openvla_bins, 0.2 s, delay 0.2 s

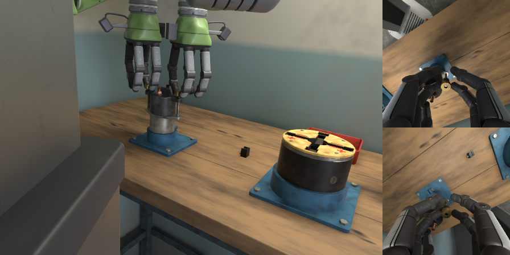R -9 -82 634, -8 94 33, 43 33 -84, 15, tips 19 -15 147, 18 16 146, -18 18 146, -18 -18 147. L -113 -100 663, -7 94 33, -43 -33 84, 15, tips 18 15 147, 18 -16 147, -18 -18 147, -18 17 148. Camera 274, 7 -94 -34

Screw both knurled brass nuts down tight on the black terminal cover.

128 130 123 124 198 152 0 128 134 125 128 119 124 128 118 124 128 138 124 127 126 133 122 198 153 0 128 121 125 128 138 123 128 137 123 128 119 123
